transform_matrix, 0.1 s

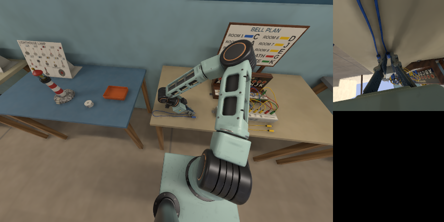R 431 22 25, 17 -66 -73, 97 25 0, 13. Base. Camera -10 144 686, 54 7 -84, 13 -99 0
matrix: -0.180 0.969 0.167 0.431 0.707 0.245 -0.663 0.022 -0.684 -0.001 -0.730 0.025; gripper: 0.013
base: 0.000 0.000 0.000

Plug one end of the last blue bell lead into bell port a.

matrix: -0.180 0.969 0.167 0.431 0.708 0.246 -0.662 0.022 -0.683 -0.001 -0.731 0.025; gripper: 0.000
